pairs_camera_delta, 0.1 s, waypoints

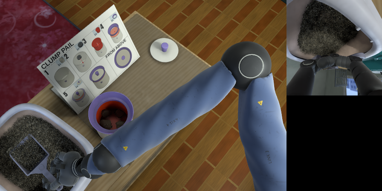R -331 274 971, -70 25 67, -4 92 -39, 0, tips 0 0 163, 15 -22 121, -15 34 179. Base. Camera 1173, 0 -40 -92

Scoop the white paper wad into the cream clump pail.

position x=+37 y=+14 z=-17 rotation rx=-0.6 ry=-0.1 rz=-2.7 thumb thumb_x=+0 thumb_y=+3 thumb_z=-1 index index_x=+0 index_y=+0 index_z=+0 middle middle_x=+0 middle_y=-16 middle_z=-5 | base forward=+0 left=+1 turn_left=+0.0
